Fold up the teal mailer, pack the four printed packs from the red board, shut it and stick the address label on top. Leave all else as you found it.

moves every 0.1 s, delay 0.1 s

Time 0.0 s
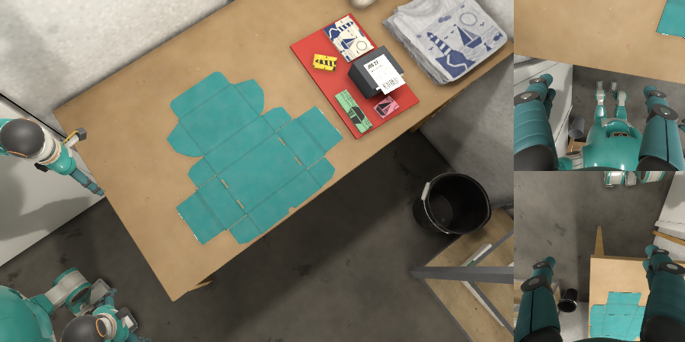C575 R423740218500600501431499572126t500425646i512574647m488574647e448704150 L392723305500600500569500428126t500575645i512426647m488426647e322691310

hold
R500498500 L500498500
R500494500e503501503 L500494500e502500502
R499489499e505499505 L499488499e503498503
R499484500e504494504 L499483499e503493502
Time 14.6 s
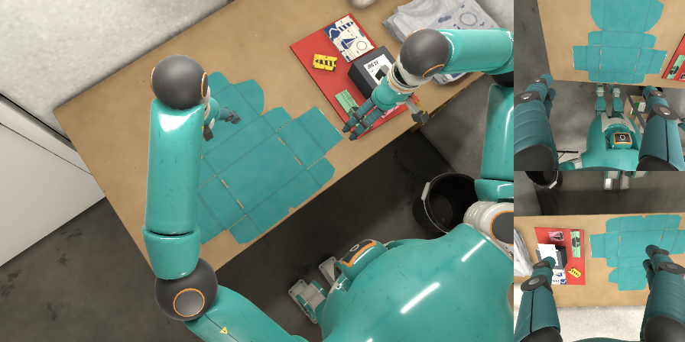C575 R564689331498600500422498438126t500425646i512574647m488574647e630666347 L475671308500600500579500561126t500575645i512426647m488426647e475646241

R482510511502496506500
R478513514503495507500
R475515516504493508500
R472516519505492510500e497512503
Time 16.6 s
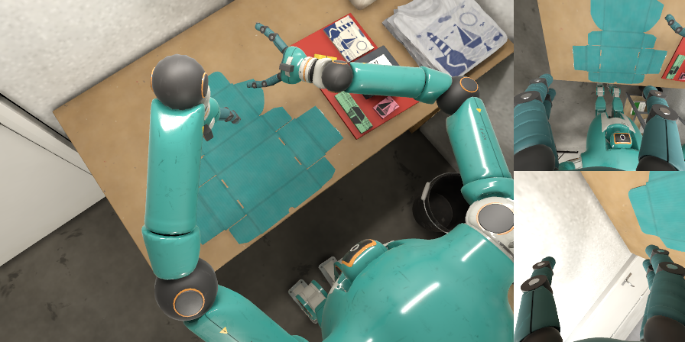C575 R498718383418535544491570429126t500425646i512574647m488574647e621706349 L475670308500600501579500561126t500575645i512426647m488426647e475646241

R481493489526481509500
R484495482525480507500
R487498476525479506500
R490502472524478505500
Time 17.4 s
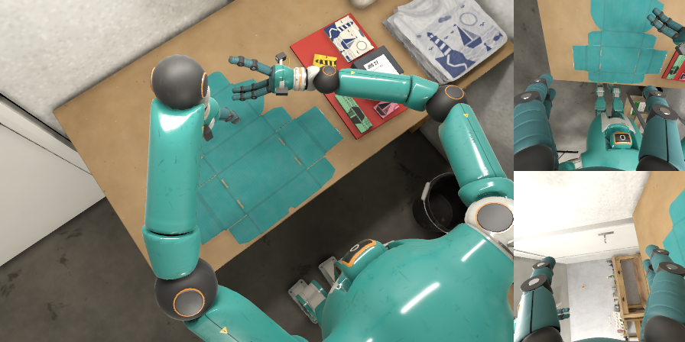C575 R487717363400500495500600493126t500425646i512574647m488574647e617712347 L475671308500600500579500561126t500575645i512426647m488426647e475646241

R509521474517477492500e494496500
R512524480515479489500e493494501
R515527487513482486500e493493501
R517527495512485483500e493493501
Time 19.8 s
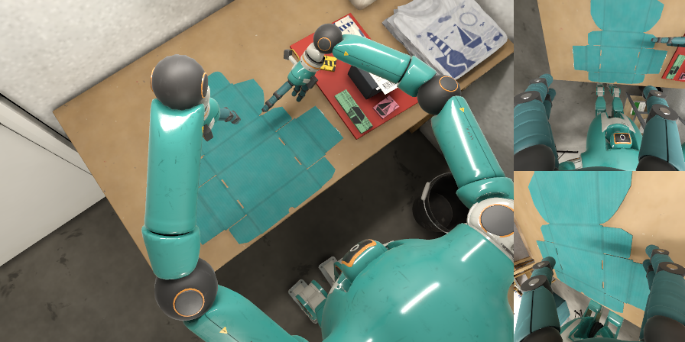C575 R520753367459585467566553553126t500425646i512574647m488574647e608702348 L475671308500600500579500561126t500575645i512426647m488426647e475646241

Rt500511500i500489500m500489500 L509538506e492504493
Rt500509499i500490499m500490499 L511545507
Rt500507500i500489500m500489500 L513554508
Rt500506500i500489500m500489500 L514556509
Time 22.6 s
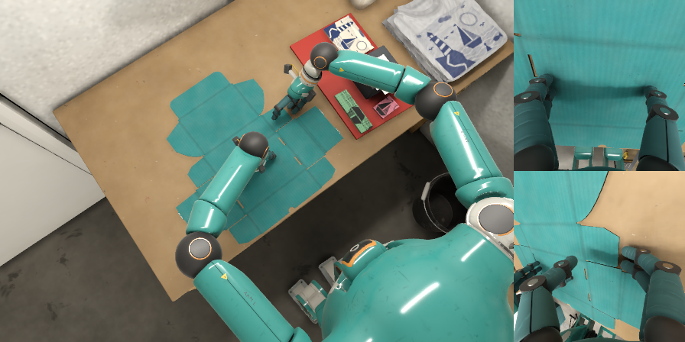C575 R522770365463588471569547554063t500459645i512540646m488539646e609709347 L499774320500600500578500562126t500575645i512425646m488425646e472692254

hold
hold
R496501497500500501500m500502501 L499509500
R493500494499500502500i500502501 L499512500i500501501m500501501
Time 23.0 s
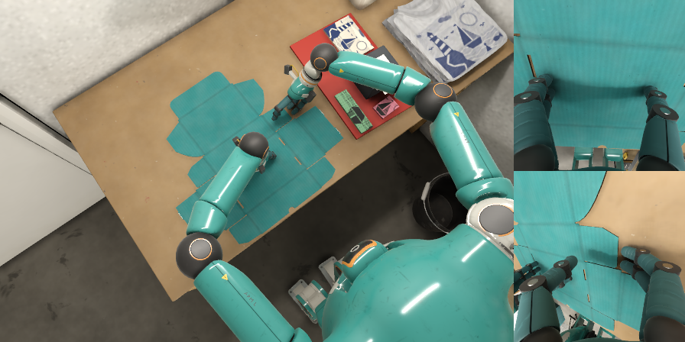C575 R522770365463588471569547555063t500459645i512539646m488539646e609709347 L499774320500600500578500562126t500575645i512425646m488425646e472692254

R492500493498500502500 L499513499i500502501m500502501
R492501495498500502500
R493501496i500499500 Li500503501m500503501
R493501496
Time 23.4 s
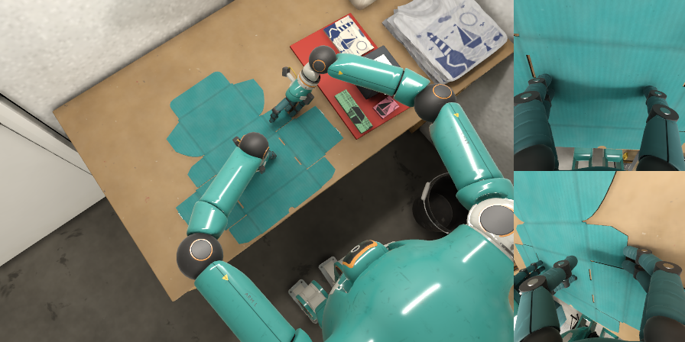C575 R520769363461587470569549554066t500459646i512542647m488542647e608709347 L499774320500600501578499562126t500575645i512424646m488424646e472693254

R494499497 Li500504501m500504501
R495497497i500496500m500496501 Lm500504502
R495493498498500502500i500495500m500495500 Li500504502
R496489498498500503500i500493499m500494500 Lm500505502
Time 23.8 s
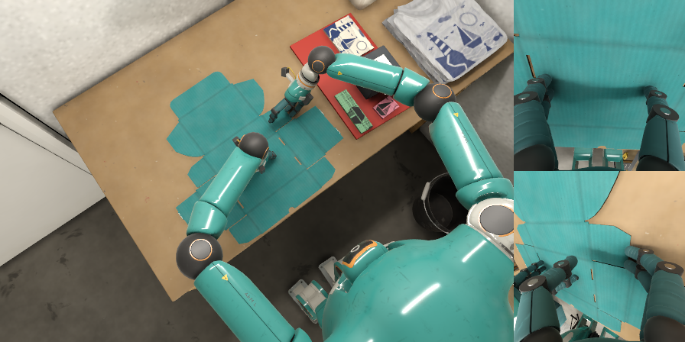C575 R520768363461587470569549554069t500459646i512545647m488545647e608709347 L499774320500600501578499562126t500575645i512425646m488424646e472693254

R494484497498500503500i500492499m500492500 Li500505502m500505502
R491481495498499503500i500491499m500491499 Lt500499501i500505502
R487480492i500491499 Lm500505502
R484481489498500502500i500490499m500489499 Lm500506502
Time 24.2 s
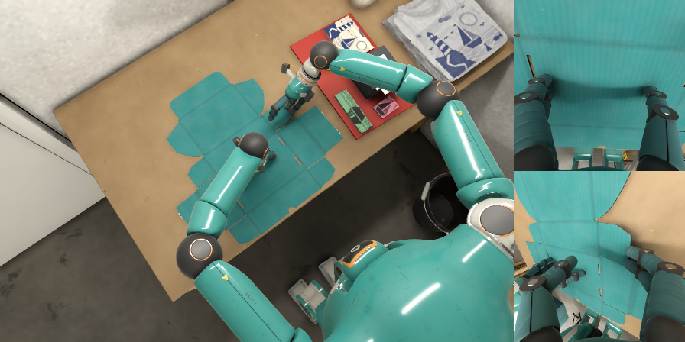C575 R519762362459586469567551553068t500459646i512544646m488545647e609707348 L499774320500600501578500562126t500575645i512425646m488425646e472693254

R479483485i500489500 Li500505502
R474487482i500489500m500489500
R471497479m500490501 Li500506503m500506503
R472506480
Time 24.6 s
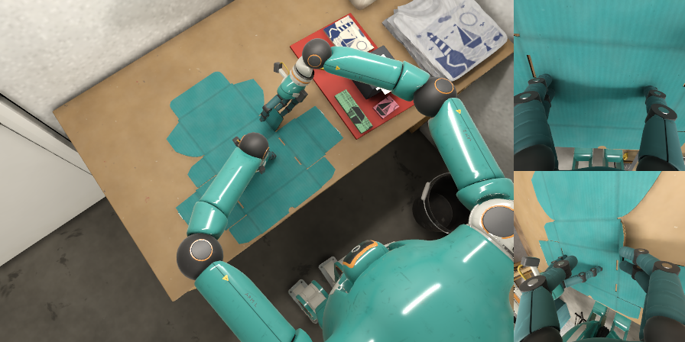C575 R511753356459586469567552553058t500459646i512533645m488534645e605703348 L499774320500600501578500562126t500576646i512425646m488425646e472693254

R475514482i500503501m500502502 Lm500506503
R477518484i500508502m500508503
R480522486i500512502m500512503 Lm500506503
R482522489i500510501m500512502
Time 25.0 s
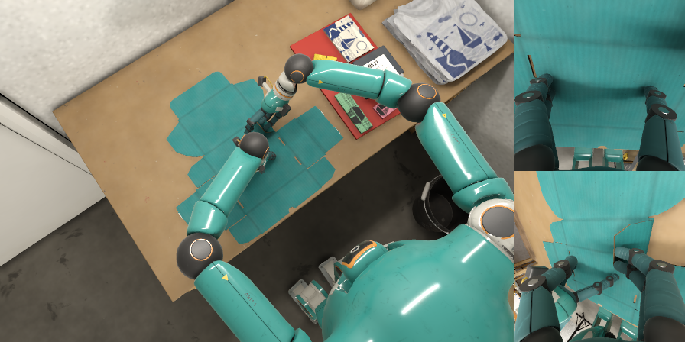C575 R501758348459585468567552553056t500459646i512532646m488532647e597705345 L499774320500600501578500562126t500576645i512426647m488425647e472693254

R485520491i500506500m500509500 Lt500498500
R489519494m500508500 Li500506502m500507502
R494512497
Rm500504500
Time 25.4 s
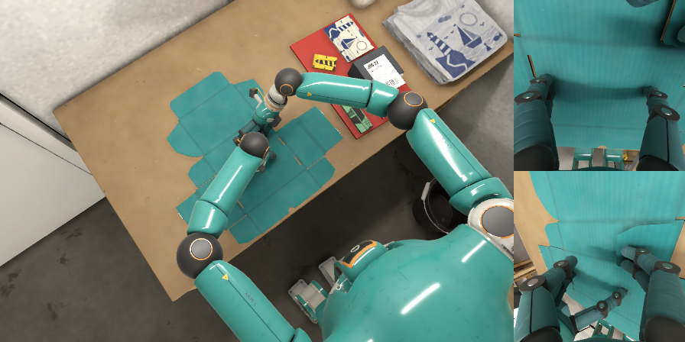C575 R496766344458585468567553552064t500459646i512539647m488541647e591710342 L499774320499600500578500562126t500576645i512426647m488425647e472693254

Lt500497502m500507502
Rm500502500
R500500502t500504500i500496500m500498500 Lt500496502i500506501
R505491506t500512500i500488500m500489500
R512481511t500512500i500488500m500488500
R518478516t500510500i500490500m500488500 Lt500496502i500506502
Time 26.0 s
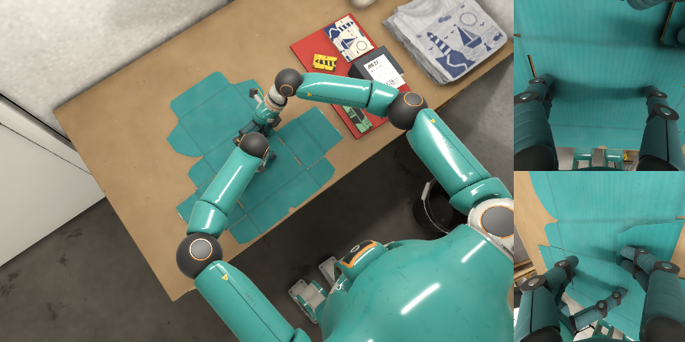C575 R496765344458585468567553552058t500462646i512536647m488539647e592709342 L499774320500600501578500562126t500576645i512426646m488426646e472693254

R522481518m500494500
R523483519t500501500i500499500m500499500 Lt500495502
R523485519t500507498i500495499m500495498 Li500506503
R520484513500501500500t500501500i500499500m500497500 Lm500508503
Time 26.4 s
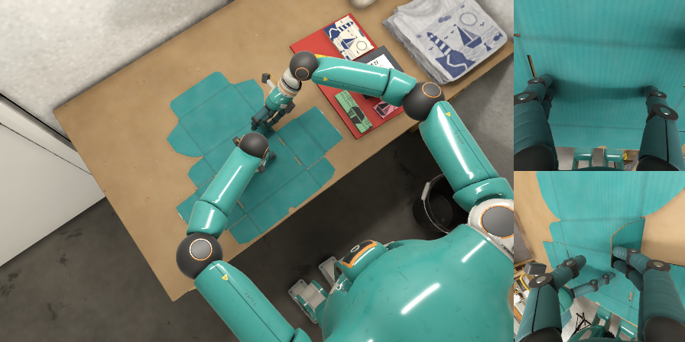C575 R506755352458585468567553552039t500472646i512527647m488529647e601704346 L499774320500600501578500562126t500576645i512426646m488425646e472693254

R515483504500504500500
R514487494499509499500
R515495486499513498500
R519500479500518498500 Lt500495502i500507503
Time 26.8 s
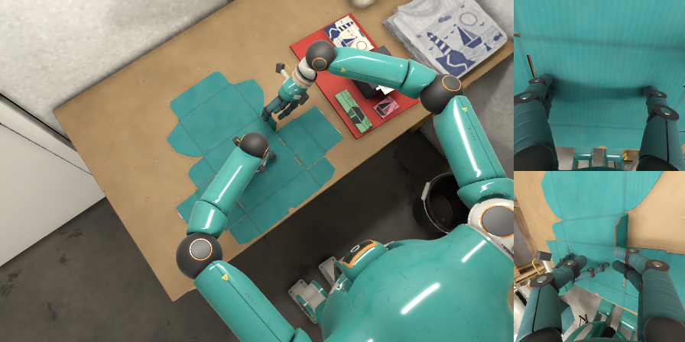C575 R513748353456585471570553548035t500473645i512525646m488526647e611701349 L499774320500600501578500562126t500576645i512425646m488425646e472693254

R522500473500521498500 Lm500509503
R525502467499525498500
R525505462499527498500
R525509458499528498500e521504497 Lm500509504
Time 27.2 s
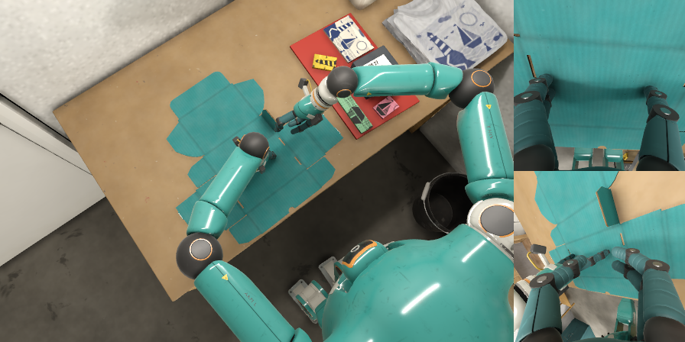C575 R523748342452587487583550523035t500473646i512526646m488526647e626697350 L499774320500600501578500562126t500576645i512426646m488425646e472693254

R524511456498529498500e510519496
R524512456498531498500e498523497
R524513454499533498500 Lt500494503i500507503
R521514455499534499500
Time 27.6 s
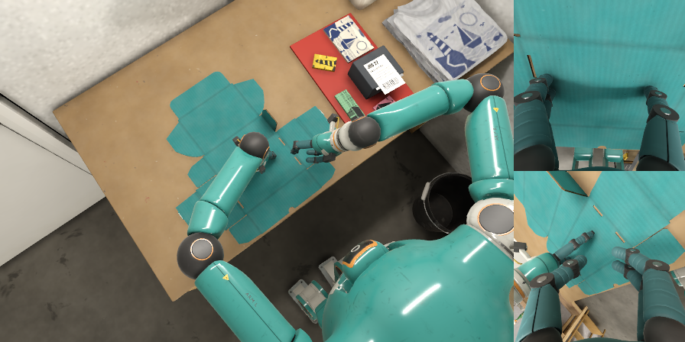C575 R535752324453588508586548485035t500473646i512526646m488526647e631702349 L499774320499600501578500562126t500576645i512426647m488426647e472692254

R512518458500532500500 Lm500509503
R502521462501529501500e441538486
R491523468502525502500e437526483 Li500507502
R485523474503521503500e442515481
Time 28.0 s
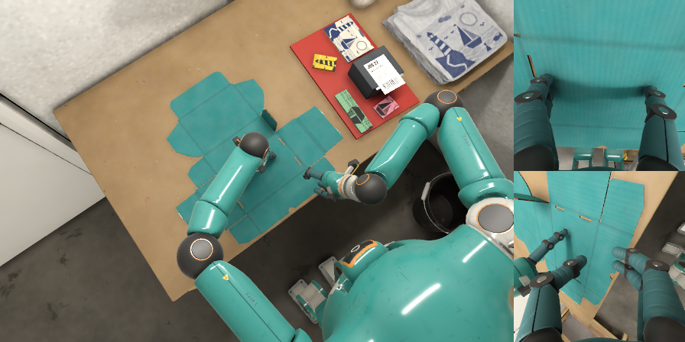C575 R542759306461587530570550448036t500473646i512526646m488526647e613717345 L499774320500600501578500562126t500575646i512426647m488426647e472692254

R485523480503516503500e454509482 Lt500494502
R489521486502511502500e467504486 Lm500509503
R493519493501505501500e480498493
R496515498e490495498
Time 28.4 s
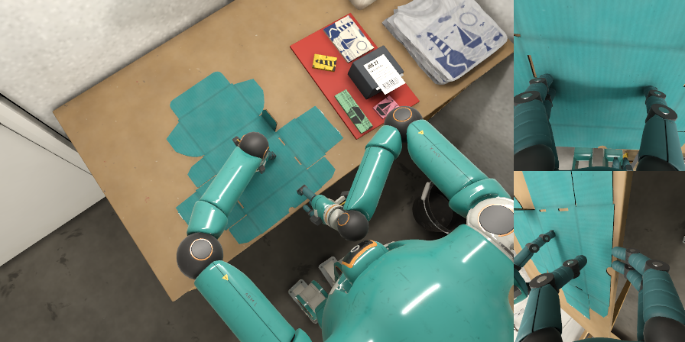C575 R536768296465583543552555435036t500473646i512526646m488526647e592722337 L499774320500600501578500562126t500575645i512426647m488426647e472692254

R498509501500500500500e496496500
hold
hold
hold
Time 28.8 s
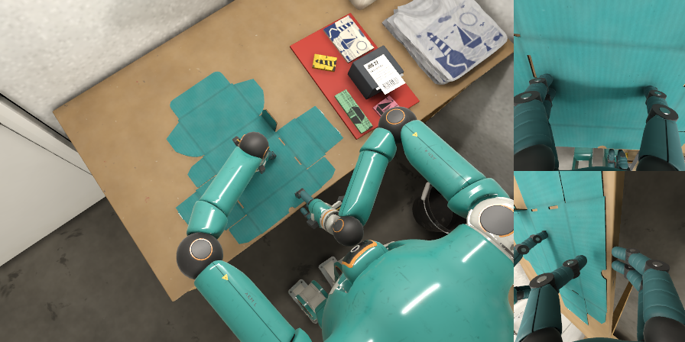C575 R535772295465583544551556435036t500473646i512526646m488526647e589720336 L499774320500600501578500562126t500575645i512426647m488426647e472692254

hold
Lm500510503
R498501502
Lt500493502
R499501502
hold
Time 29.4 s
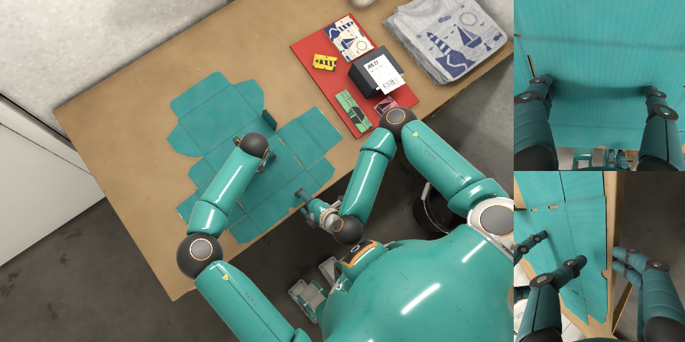C575 R535772296465583544551556435036t500473646i512526647m488526647e589720337 L499774320500600501578500562126t500576645i512426646m488426646e472692254

Lt500493503
R498500503501500501500 L499514499
R495496508503500503500e496486504 L499518499
R493494512503500503500e494478506 L499520499
R492496513m500498499e496481506 L499521499
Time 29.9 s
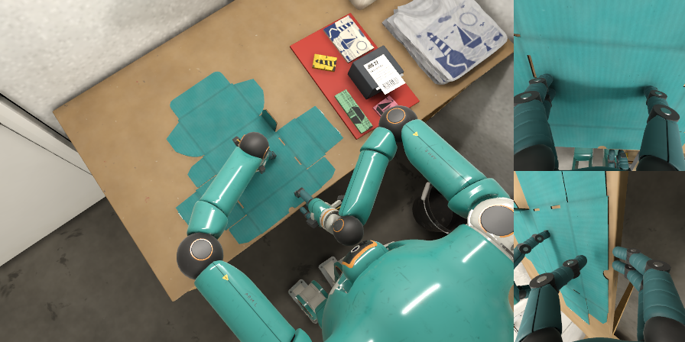C575 R534771297463581546550559437040t500473646i512531647m488530648e588716338 L499774320499600501578500562126t500575645i512426646m488425646e472693254

R491500514i500493499m500494498e497486504 Li500508503
R491501515i500490499m500491498e498487503 Lt500492503m500511504
R491501515i500486499m500488498e498487503
R491502515i500483498m500485498e497488502
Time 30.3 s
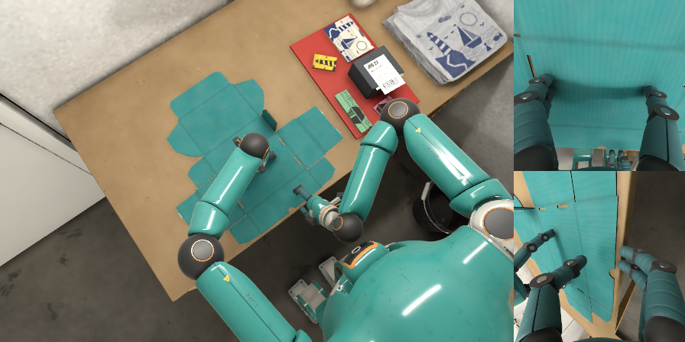C575 R533770298464582545551558436046t500473646i512537647m488536647e587710339 L499774320499600501578500562126t500575645i512426646m488425646e472693254

R490502515503501502500i500481498m500483497e498491501
Ri500478497m500481497e499495501
Ri500476497m500479497
R491502515i500474496m500477496 Lm500512504
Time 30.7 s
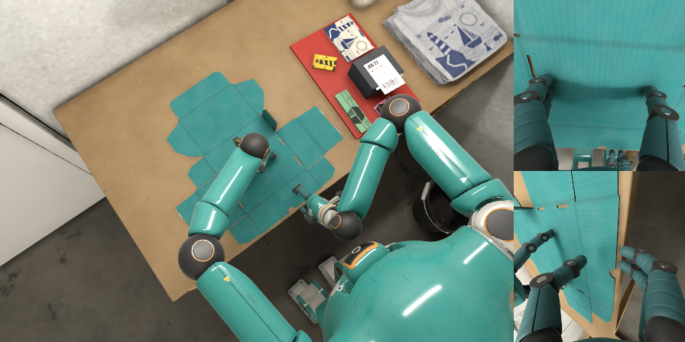C575 R533770298464582544551557436047t500473646i512538647m488536647e586708339 L499774320499600501578500562126t500575645i512425646m488425646e472693254

Ri500472495m500475495 Li500509503
Ri500471495m500474495 Lm500512505
Ri500469494m500472494 Lm500513505
R491500515505501504500i500468493m500471493e497495500 Li500509504
R491497514506501505500i500467492m500471492e494491499
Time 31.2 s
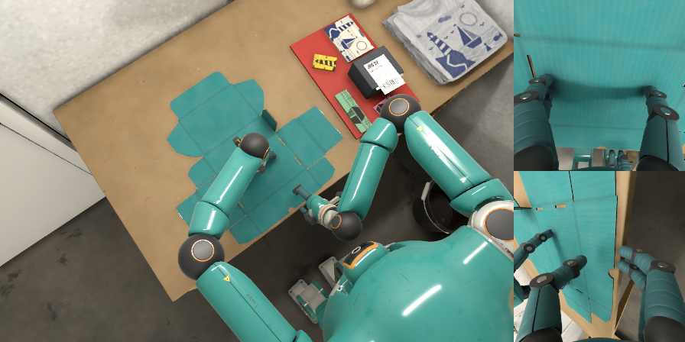C575 R534770298465583544552556435044t500473646i512535648m488534648e586708339 L499774320499600501578500562126t500575645i512426646m488425646e472693254

R491494515507501505500i500466492m500470492e494488499
R490491516i500466490m500470491e494485499
R490488516506501505500i500464489m500468490e494483500 Lt500492504i500509503
R490488515506501504500i500459487m500488496e494482500
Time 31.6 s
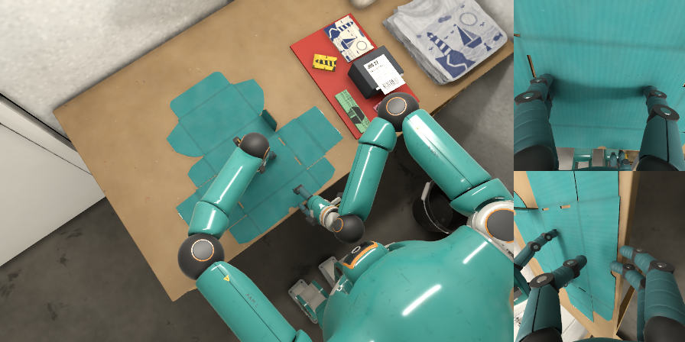C575 R533768298463580547549560437036t500473646i512540649m488514643e583704339 L499774320499600501578500562126t500575645i512426647m488425647e472693254

R491487514506500504500i500454486m500513505e494482500 Lm500513505
R496491506503499502500i500503501m500520507e495485499 Li500509503
R496490506502500501500i500522508m500516505e497488500
R494488508502500501500i500525509m500509502 Lt500493502i500510503m500514504
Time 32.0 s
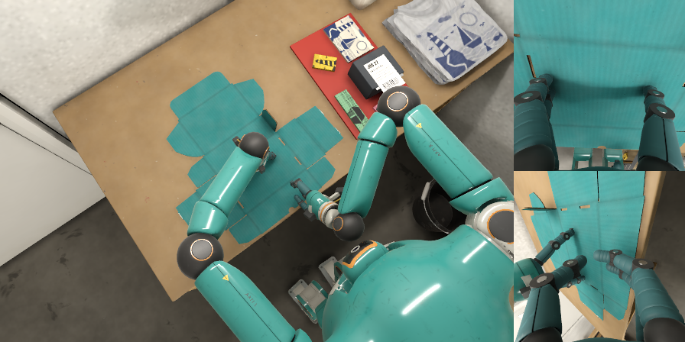C575 R531763302459575551546566441022t500473646i512504640m488520646e581697339 L499774320500600501578500562126t500575646i512426647m488425647e472693254

R493489510i500516504
R492489511i500508501
R490489513499500499500 L499521499m500514504
R489492515498500498500
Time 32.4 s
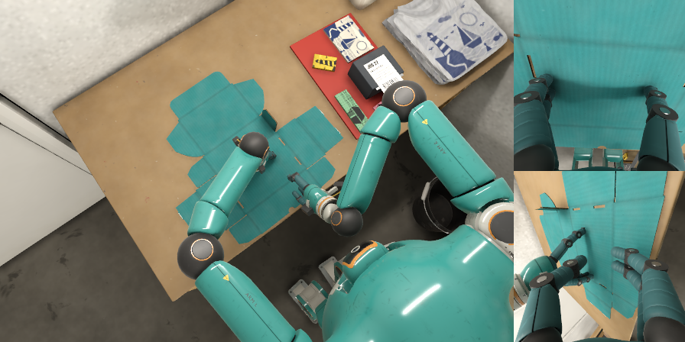C575 R528757306459574553546567442035t500473646i512525647m488526647e582692340 L499774320500600501578500562126t500576645i512426646m488425646e472693254

R488497519496500497500
R487502523494500496500
R488505526493500496500e516492508
R491507527495500497500e515494507 Lm500515505
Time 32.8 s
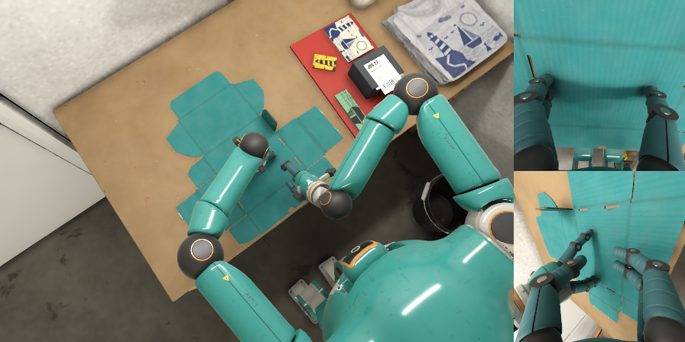C575 R523757315463581546550559436036t500473646i512526647m488526647e589687343 L499774320500600501578500562126t500576645i512426646m488425646e472693254

R494508524501500501500 Lt500492503
R497508521505500504500
R498508516506500505500 Lt500491503
R500503511505500504500
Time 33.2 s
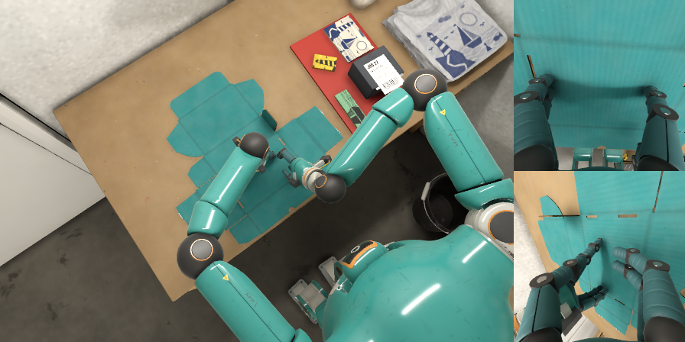C575 R521759323461578549548563439036t500473646i512526647m488526647e592688345 L499774320500600501578500562126t500576645i512426646m488425646e472693254

R507490503501500500500
R512477498496500497500 Lm500516505
R513474497494500496500
R511479497495500496500 Li500511504
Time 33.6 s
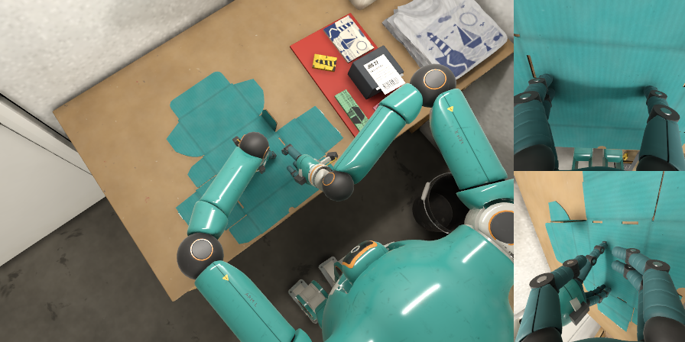C575 R525753323461578549548562438036t500473646i512526647m488526647e596686346 L499774320500600501578500562126t500575645i512426646m488425646e472693254

R506489499
hold
hold
Lt500491504m500517505
hold
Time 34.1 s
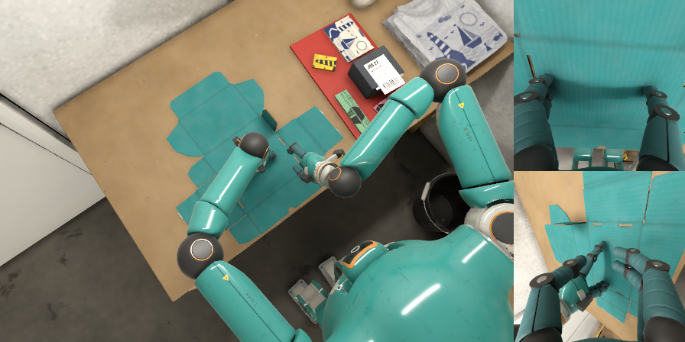C575 R528748322463581547550559436036t500473646i512526647m488526647e599681347 L499774320500600501578500562126t500576645i512426646m488425646e472693254

Lm500517506
R498502504 Li500511504
hold
R498502503 Lt500490503
Lm500517505
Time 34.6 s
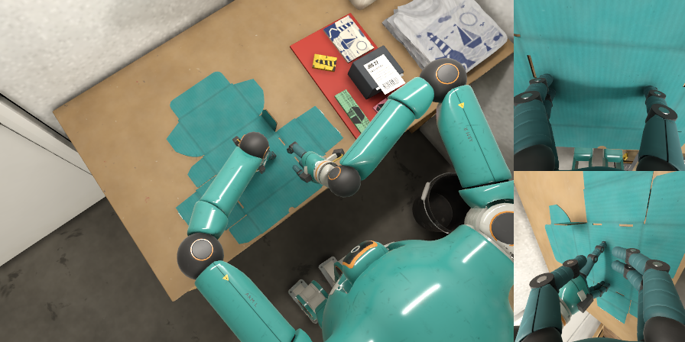C575 R528748322463581547550559436036t500473646i512526647m488526647e599681347 L499774320500600501578500562126t500575645i512426647m488425647e472693254

hold
R499503500499500499500 L499520499
R501507490495500497500 L499515499t500490504
R503511479492500494500 L499510499
R505516470490499492500 L499508500m500517505
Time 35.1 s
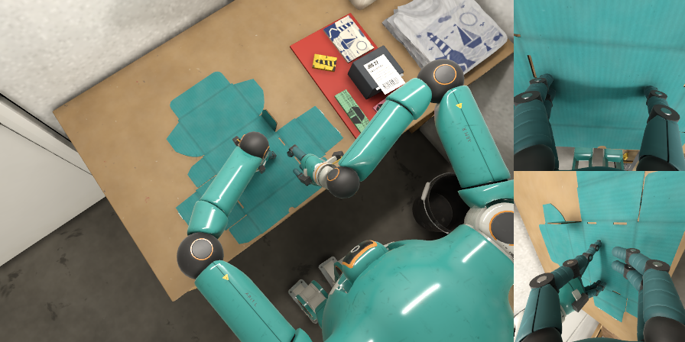C575 R528750319466584543551555434036t500473646i512526647m488526647e598682347 L499774320499600500578500562126t500576645i512426647m488426647e472693254

R507520466490499492500 L498506501
R508527468496500497500 L497506503
R507532474504500503500 L496507504m500513503
R505531481507500506500 L496507505i500505502m500510503
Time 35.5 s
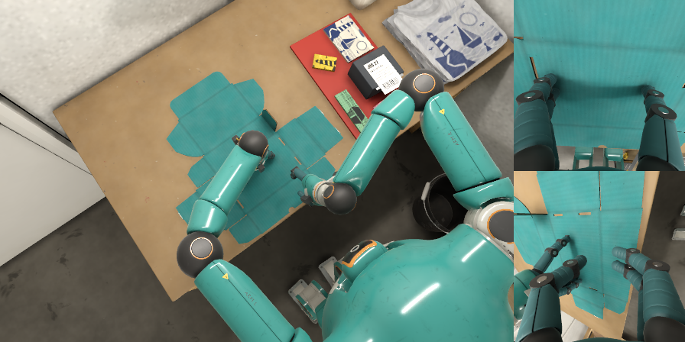C575 R532760305472589536555546430036t500473646i512526647m488526647e591688344 L499774320499600500578501562124t500572647i512431649m488431649e472692254

R502527487507500505500e482523489 L495508505t500494502i500503501m500508502
R500522493504500503500e488517491 L496508504i500501500m500506501
R498517498502500502500e494512495 Lt500496501i500500499m500504501
R499511500 L498510500t500498500i500499499m500503501
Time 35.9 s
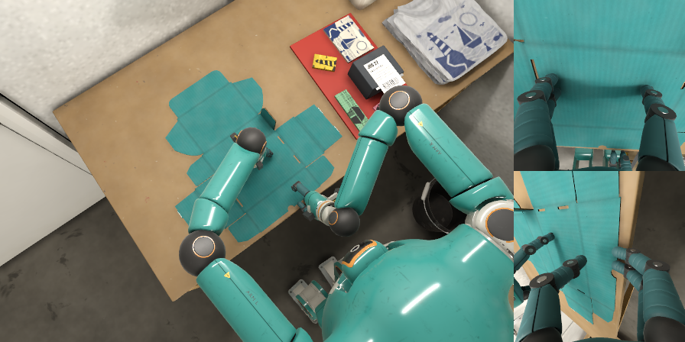C575 R533770300466583543552555435036t500473646i512526647m488526647e583699340 L498774322500600500578500562121t500571647i512432649m488433649e473693255

L499512499t500499500i500498499m500502501
Ri500503501m500503501 L499513499t500500499i500497500m500501501
Rm500504501 L498514498t500501500i500497500m500500501
Ri500505502m500505501 L498515498t500502499i500497499m500499500
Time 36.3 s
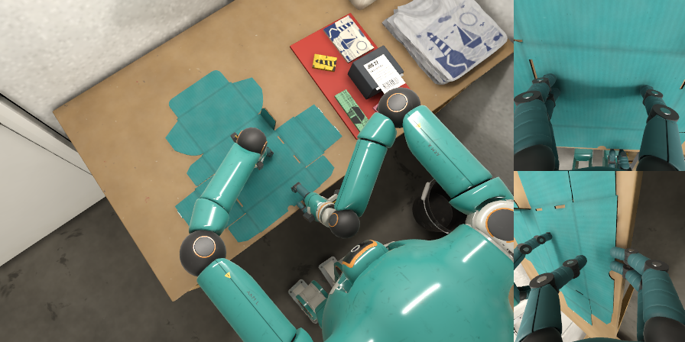C575 R533771299465583544551556435033t500473646i512523645m488523646e583700339 L498774322500600500578500562123t500570647i512429648m488431648e473693255

Lt500504500i500497499m500498500
Ri500506502m500506501 Lt500503499m500497499
Ri500507502m500507502 Li500497499m500496499
Rm500508502 Lm500496498
R500502501500500500500i500508503 Li500499499m500495498
R501502500501500501500i500509503m500509502 Lm500495498
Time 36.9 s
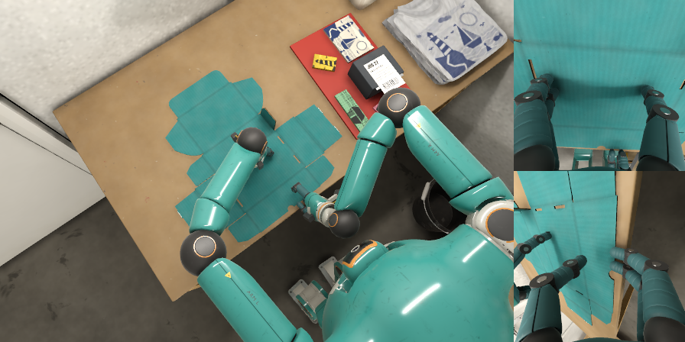C575 R533771299465583544551556435033t500473646i512523646m488523646e583700339 L498774322500600500578500562126t500571646i512426647m488430648e474693255

R502503499m500509502 Lm500494498
R502504499i500509502 Lt500501500
R502504499i500510502m500509502 Lm500495498
Ri500511502m500510502 Lt500500501i500501500
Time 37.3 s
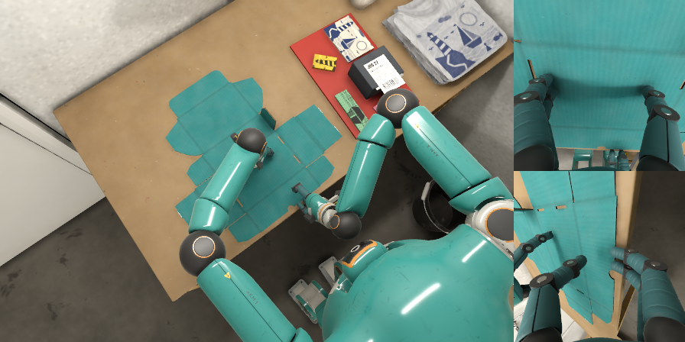C575 R533770299464582545550558436033t500473646i512523646m488524646e582701339 L498774322500600501578500562126t500572646i512426646m488427647e473693255

Ri500512502m500505501 Lm500495499
Lm500496499
Ri500513502
Ri500514502 Li500501501
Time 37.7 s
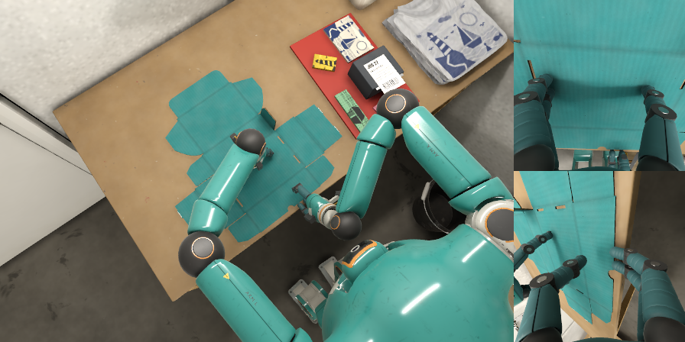C575 R533771299464582545550558436035t500473646i512523646m488527647e582701339 L498774322501600501578499562126t500572647i512426646m488425646e473693255

R501502500500499499500m500505500 L498516498
R501499500501500500500i500509501 L498519498t500501499m500498499
R501500500501500501500i500508501m500504500 L498520498m500499499
R500503501501500501500m500501500 Lt500502499i500502501
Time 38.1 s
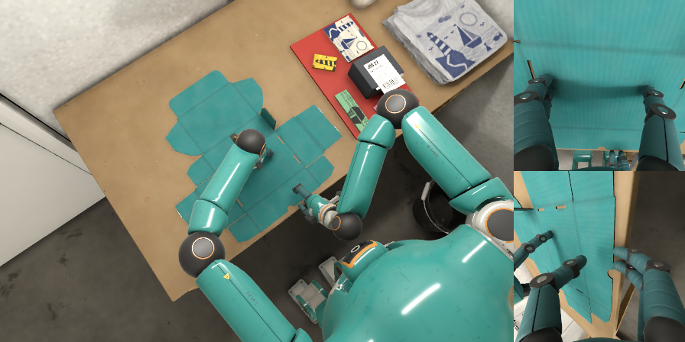C575 R533770299464581545551558436039t500473646i512529647m488529647e582701339 L498774322501600502578499562126t500572647i512425646m488424646e473693255

R498504504i500504501m500497500
R495504507501500500500i500504501m500497500 L498520497m500500501
R493503510i500504501m500497500 Li500503502
R493503510500500500500i500504501 Lm500501501
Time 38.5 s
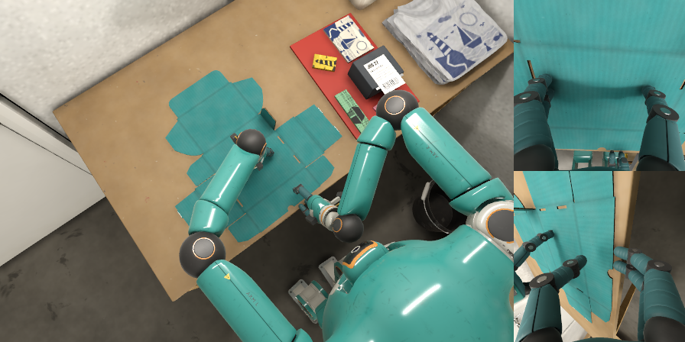C575 R533770299463580547550560437038t500473646i512529647m488528647e582701338 L498774322500600502578499562126t500573646i512425646m488424646e473693255

R494503510i500504501
R492503511i500503501
R492503512i500501501m500496500 Lm500501500
R492504512
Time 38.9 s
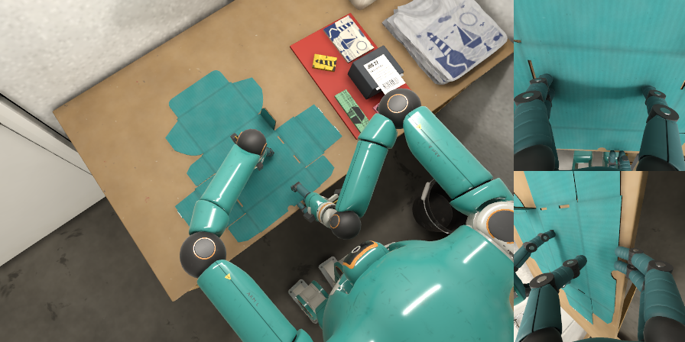C575 R532770300463581545551558437041t500473646i512531647m488530647e583700339 L498774322499600502578499562126t500574646i512426647m488425646e473693255

R492504512i500498501m500493500 Li500503501m500502500
Ri500496501m500492500
Ri500495501m500491500 Lt500500501m500502501
Ri500494501m500490500
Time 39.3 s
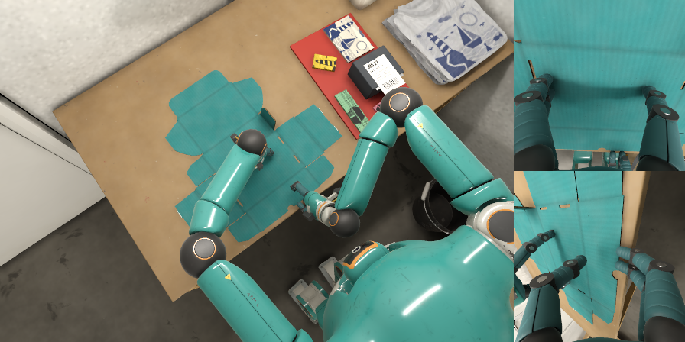C575 R532770301464582545552558437041t500473646i512532647m488531647e583700340 L498774322499600502578499562126t500574646i512426647m488425646e473693255

Ri500493501m500489499
R493503510503501503500i500492500m500488499 Lm500502501
R494502509i500492500
R494499509504501503500i500491500m500488499
